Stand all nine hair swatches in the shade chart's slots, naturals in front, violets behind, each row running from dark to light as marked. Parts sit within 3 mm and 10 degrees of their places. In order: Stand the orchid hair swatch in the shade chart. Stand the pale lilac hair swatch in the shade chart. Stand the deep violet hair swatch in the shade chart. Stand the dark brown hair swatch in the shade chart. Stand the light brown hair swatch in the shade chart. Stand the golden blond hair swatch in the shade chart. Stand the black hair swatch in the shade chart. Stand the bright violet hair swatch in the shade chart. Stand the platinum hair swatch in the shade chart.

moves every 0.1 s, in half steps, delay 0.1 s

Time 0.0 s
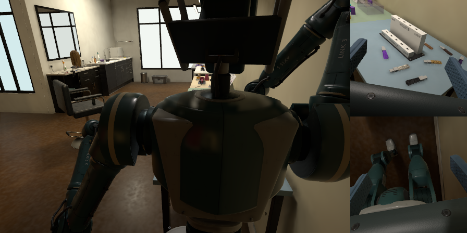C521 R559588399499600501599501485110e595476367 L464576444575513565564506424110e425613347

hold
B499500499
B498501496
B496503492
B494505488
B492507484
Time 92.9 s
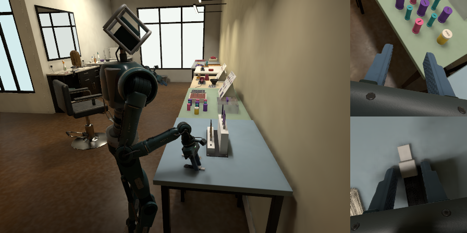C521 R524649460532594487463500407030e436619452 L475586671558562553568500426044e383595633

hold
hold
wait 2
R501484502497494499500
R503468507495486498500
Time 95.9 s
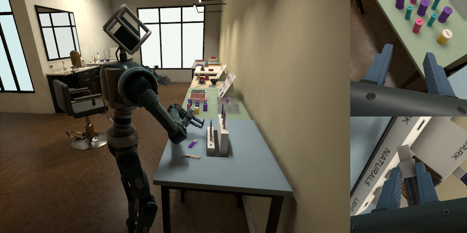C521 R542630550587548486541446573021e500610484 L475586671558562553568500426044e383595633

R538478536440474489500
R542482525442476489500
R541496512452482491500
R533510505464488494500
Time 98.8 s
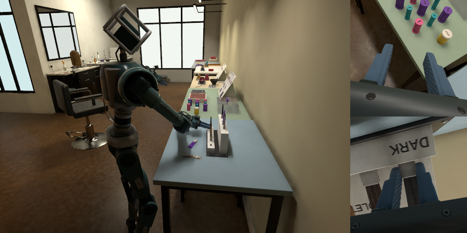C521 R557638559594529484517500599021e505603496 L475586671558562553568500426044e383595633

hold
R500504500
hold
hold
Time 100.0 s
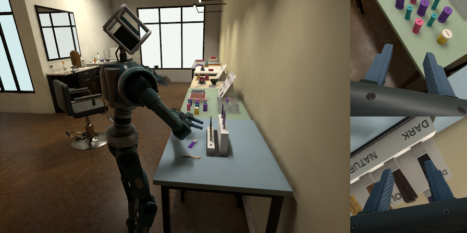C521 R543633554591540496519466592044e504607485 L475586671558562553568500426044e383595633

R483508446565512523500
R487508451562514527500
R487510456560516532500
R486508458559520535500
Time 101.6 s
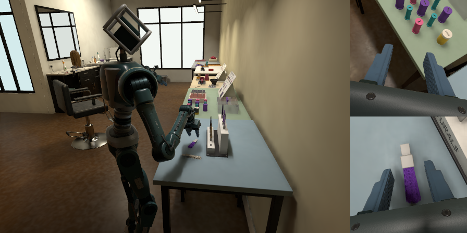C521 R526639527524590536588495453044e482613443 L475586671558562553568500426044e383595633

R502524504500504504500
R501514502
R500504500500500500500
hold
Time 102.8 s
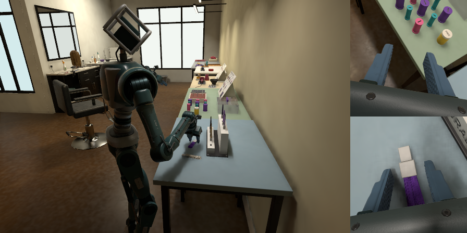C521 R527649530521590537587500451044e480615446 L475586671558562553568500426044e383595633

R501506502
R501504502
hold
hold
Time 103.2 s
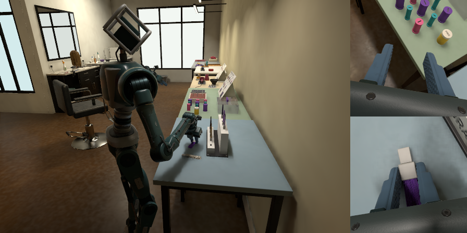C521 R528650530521591537587500451022e480615446 L475586671558562553568500426044e383595633

hold
hold
R500482500499496498500
R504462500498492495500
R511440500494482483500
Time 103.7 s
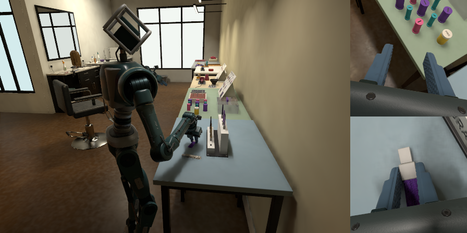C521 R528649530521590537588499452021e480615446 L475586671558562553568500426044e383595633

R516424502490470472500
R521420504484460464500
R526424504480456461500
R531430506477456458500
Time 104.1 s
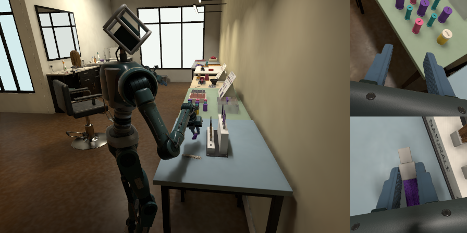C521 R531633531531588536594478473021e490611446 L475586671558562553568500426044e383595633

R532438508474458457500
R533448509470458457500
R535454509465458456500
R535460510463462457500
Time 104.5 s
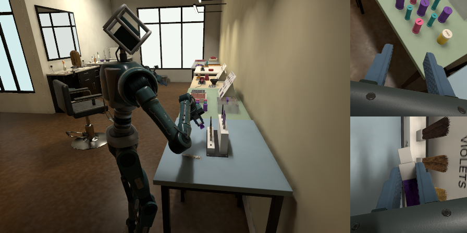C521 R538619532548582531584447512021e502603448 L475586671558562553568500426044e383595633

R535466510460464459500
R537472510455468459500
R540474511452470460500
R542474510448474462500
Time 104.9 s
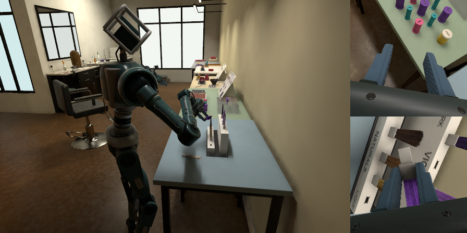C521 R546611535565573522555435551021e512595452 L475586671558562553568500426044e383595633

R544474506446478463500
R548474505443482466500
R551472501440486470500
R554476498439490472500
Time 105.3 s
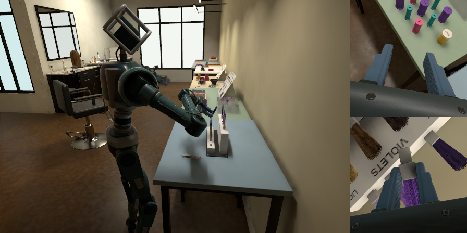C521 R556605536581558507527453584021e520588460 L475586671558562553568500426044e383595633

R553484496441494476500
R544500496450498481500
R533514496461500487500
R521520497479500492500
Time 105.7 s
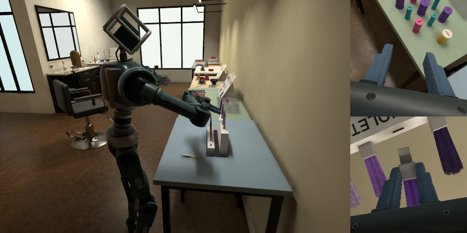C521 R568602535590542489517490598021e525580468 L475586671558562553568500426044e383595633

R510520498492500497500
R504512500
R500504500
hold
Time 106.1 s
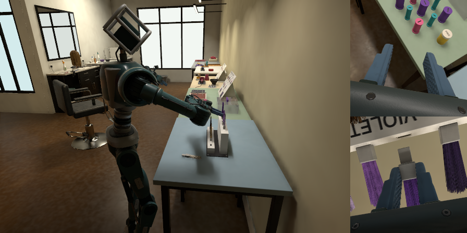C521 R571605535592537484517500599021e525581470 L475586671558562553568500426044e383595633

hold
R501504502
R500506504499500503500
R500508504
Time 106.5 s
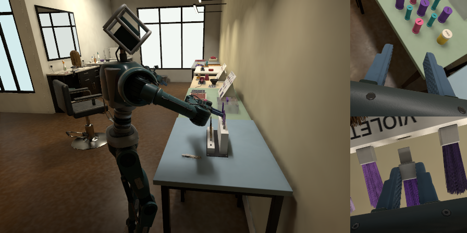C521 R571606535592537484517499599021e525581470 L475586671558562553568500426044e383595633

R501508502
R504512500
R507516501
R504516500
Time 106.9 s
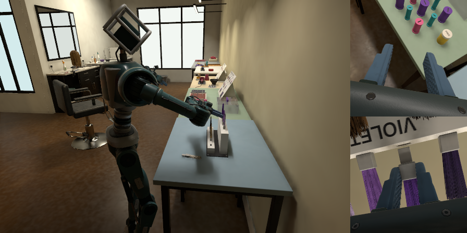C521 R571609536591538484517500599021e525582470 L475586671558562553568500426044e383595633

R500512500
R500508500
hold
hold
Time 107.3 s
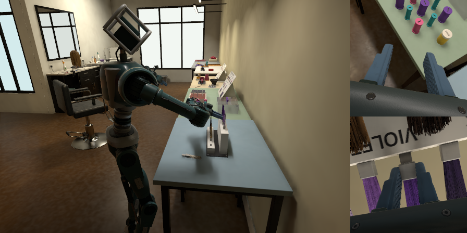C521 R572611536591538484517500599021e525583470 L475586671558562553568500426044e383595633

hold
R500506500
R500512500
R500516500
R500514500
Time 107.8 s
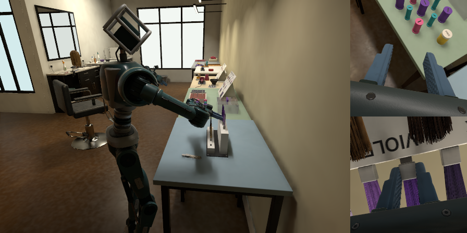C521 R572613536591538484517500599021e524583470 L475586671558562553568500426044e383595633

R500510500
R500504500500500500517
R500504500
hold
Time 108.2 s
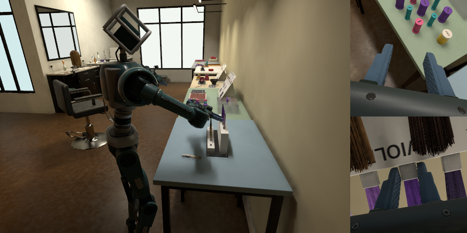C521 R572615536591538484517500599029e524584471 L475586671558562553568500426044e383595633

hold
hold
hold
R485490500501500502500
R467480500501500506506
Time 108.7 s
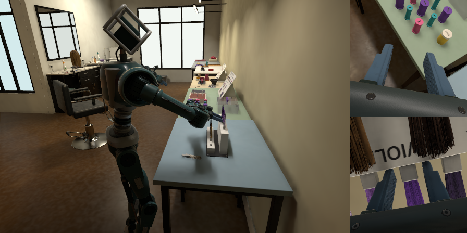C521 R571615536591538484517500599038e524584471 L475586671558562553568500426044e383595633

R444472492506498517500
R426468481512496532500
R422480463516496545500
R430498446517496554500
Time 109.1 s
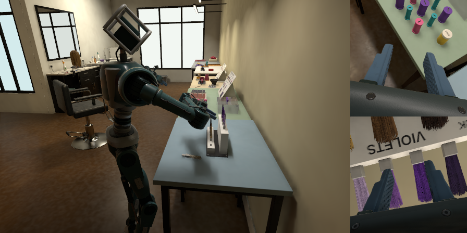C521 R558608533583555490515496599044e524584467 L475586671558562553568500426044e383595633

R437518438517496558500
R440532435515498559500
R439542437514498560500
R436550441512500560500
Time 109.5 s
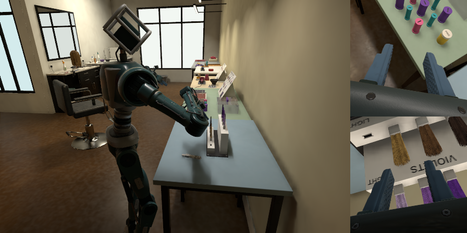C521 R544613520552585500516490598044e519584449 L475586671558562553568500426044e383595633

R434554442507502560500
R436554441507504558500
R436550436504506557500
R436546435501506556500
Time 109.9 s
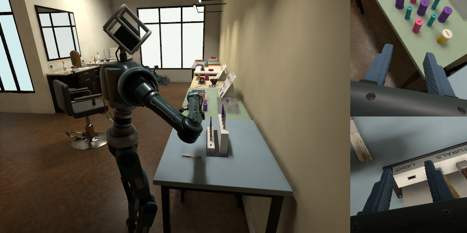C521 R529624506510599506522492597044e511583433 L475586671558562553568500426044e383595633

R439544433501508550500
R446544434499508542500
R461552452501506526500
R478556475
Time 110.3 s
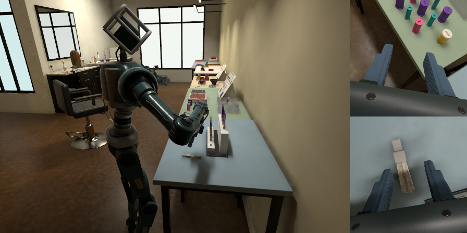C521 R517635492477597507529500596044e502578420 L475586671558562553568500426044e383595633

R490544492
R497528497
R498514501
hold
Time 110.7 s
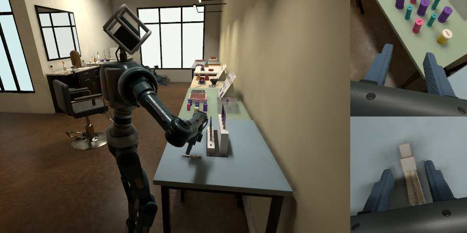C521 R515643490475597508530500596044e499578418 L475586671558562553568500426044e383595633

hold
hold
R500508500
R500516500
R497524499
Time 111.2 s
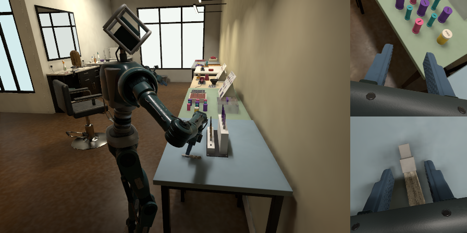C521 R515644490475597508530500596044e499579418 L475586671558562553568500426044e383595633

R497526499
R498520501
R498510501500500500466
R498504501
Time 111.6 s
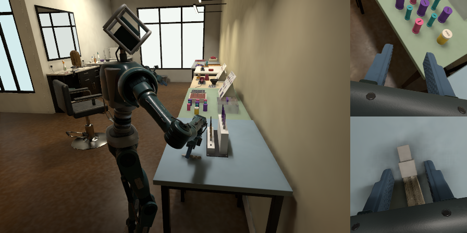C521 R514649490475597508529500596044e498581419 L475586671558562553568500426044e383595633

R500504500
R500502500
hold
hold
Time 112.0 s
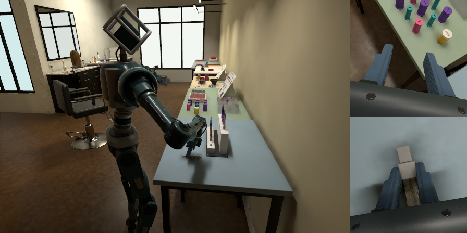C521 R514650490475597508529500596021e498581419 L475586671558562553568500426044e383595633

R500484500499498498500
R504464500498498495500
R517450503496498476500
R530448508494496457500
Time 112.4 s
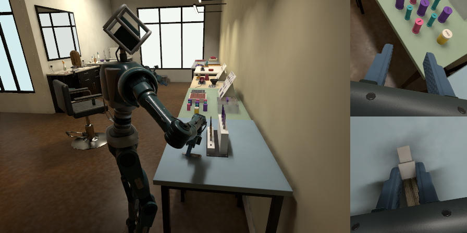C521 R514646490477597507529500596021e499580418 L475586671558562553568500426044e383595633

R541464514491496445500
R550482519489496437500
R554486522488494435500
R552484523488496435500
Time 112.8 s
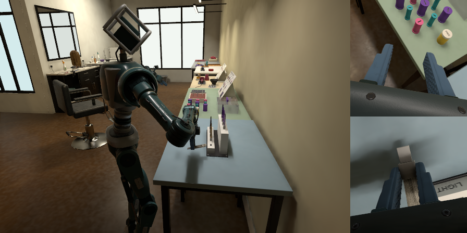C521 R523638493516599500524496597021e500580420 L475586671558562553568500426044e383595633

R552478523488496433500
R551472521488496433500
R550466524488498433500
R546462525487500436500
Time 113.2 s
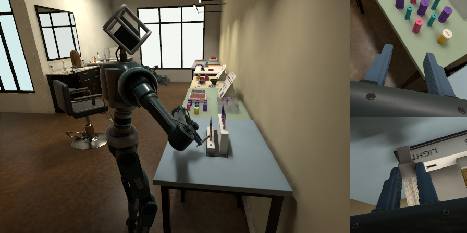C521 R534633498562578492518495598021e501589427 L475586671558562553568500426044e383595633

R544462524485500437500
R541470523486500439500
R534490518489500450500
R526508510490502463500
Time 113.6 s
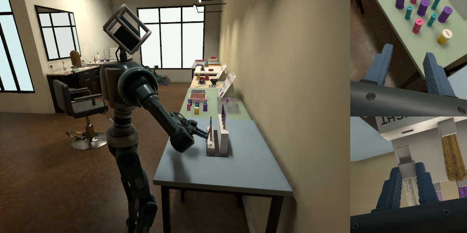C521 R544626503591540486516498599021e503596437 L475586671558562553568500426044e383595633

R518518505495500478500
R509518500499500492500
R504510498499500498500
R500504500
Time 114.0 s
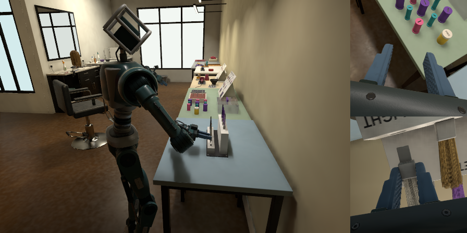C521 R548628504596521484517500599021e503599441 L475586671558562553568500426044e383595633

hold
hold
R497504499
R497506497
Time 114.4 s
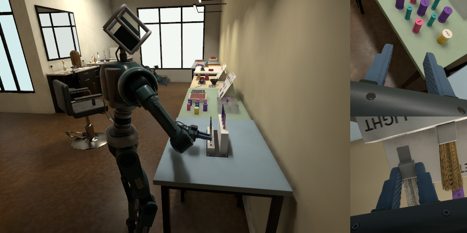C521 R548629504596521484516500599021e502599441 L475586671558562553568500426044e383595633

R497508497
R499510498501498497500
R504512500
R509514500500500500500
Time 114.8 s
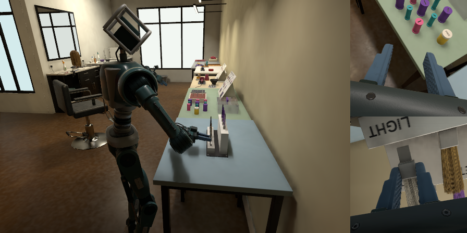C521 R548631504597520485515500599021e502600441 L475586671558562553568500426044e383595633

R507516501
R502514499
R500508500
hold
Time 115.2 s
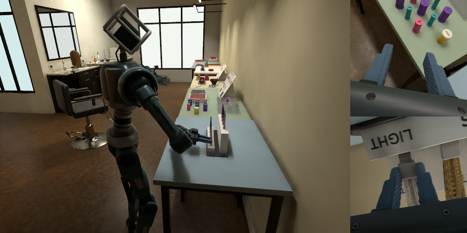C521 R549634504597520485516500599021e501600441 L475586671558562553568500426044e383595633

hold
R500500500
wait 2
R500506500
R500514500
R500516500
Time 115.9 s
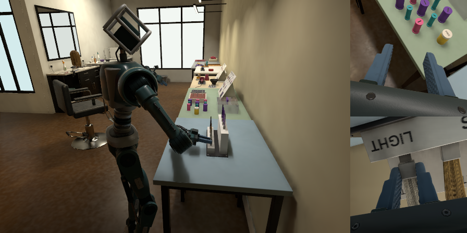C521 R549635504597521485516500599021e501601442 L475586671558562553568500426044e383595633

R500514500
R501510502
R501506502501500502517
R500506500
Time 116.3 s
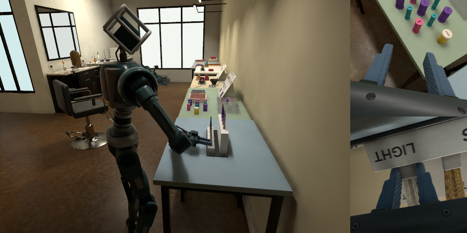C521 R549637504597520484516500599021e501602442 L475586671558562553568500426044e383595633

R500502500500500500500
hold
hold
hold
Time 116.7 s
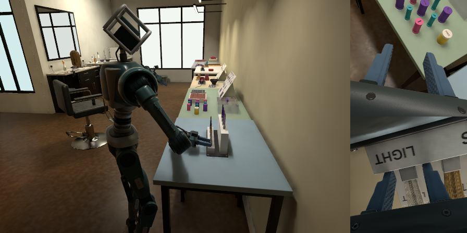C521 R549638504597521485516500599038e500602443 L475586671558562553568500426044e383595633

R487494501
R473484503501502502500
R464466503503508512500
R465450505508514523537e488510503
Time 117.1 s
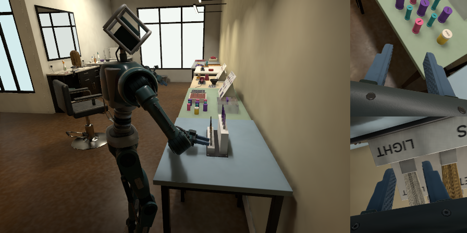C521 R545636504596523483517500599038e500602443 L475586671558562553568500426044e383595633

R471442509511512534500e480518505
R474442510512508541500e478522510
R473446508507500536500e476524511
R472452506503492527500e476522511
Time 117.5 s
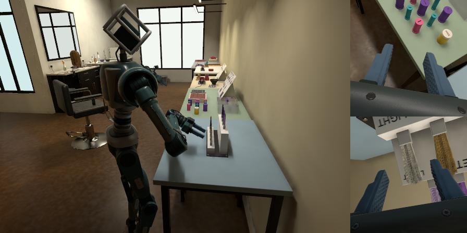C521 R538623506585549479525498597064e496606444 L475586671558562553568500426044e383595633

R477460502503488521500e486510504
R482466499500488515500e487506501
R489476496500492509500e482512504
R495488498500496504500e480514505
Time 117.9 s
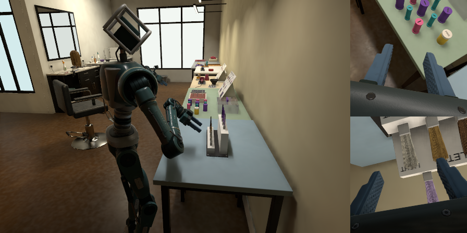C521 R533614507578561487517500599075e493609445 L475585671558562553568500426044e383595633

R497494499e489508505
R500498500500500500500
hold
hold
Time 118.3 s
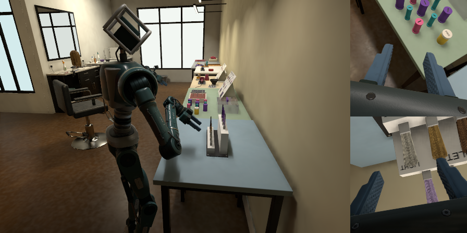C521 R533613507577562488516500599075e490610446 L475586671558562553568500426044e383595633

hold
hold
hold
hold
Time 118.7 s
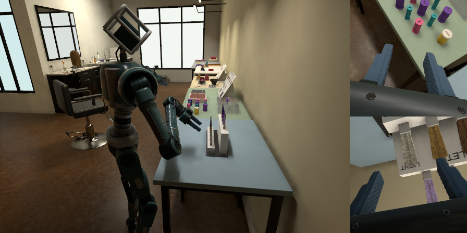C521 R533613506577562487516500599075e490610446 L475586671558562553568500426044e383595633

hold
hold
hold
hold
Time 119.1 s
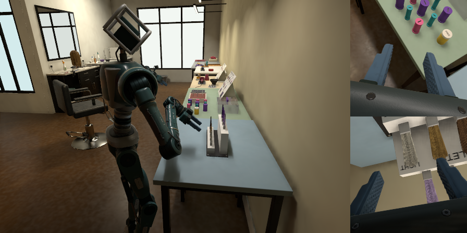C521 R533613506577562487516500599075e490610446 L475586671558562553568500426044e383595633

done
